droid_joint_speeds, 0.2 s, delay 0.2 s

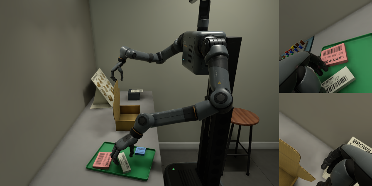R joints 33 49 -31 109 47 -83 49, 595 -199 1090, -20 13 -97, 98 -2 -20, 29, tips 17 24 123, 26 69 125, 6 70 124, -15 70 121. L joints 1 46 -25 89 15 -43 52, 547 404 863, 3 -3 -100, -96 -29 -2, 59, tips 17 -9 123, 27 -85 124, 6 -85 124, -16 -85 121. Torso joints 815. Base. Camera 490 1115 1462, -4 -94 -35, -100 5 -2

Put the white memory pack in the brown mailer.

[0.00, 0.00, 0.00, 0.01, 0.00, 0.00, 0.00, 0.69, 0.000, 0.000, 0.000, 0.000, 0.000, 0.000, 0.000, 0.000, 0.000, 0.000, 0.000, 0.000, 0.04, -0.11, -0.04, -0.21, -0.08, 0.14, 0.00, 0.50, 0.000, -0.011, 0.000, -0.001, 0.012, 0.000, 0.000, 0.012, 0.000, 0.001, 0.011, 0.000, 0.000, 0.000, 0.000, 0.00]
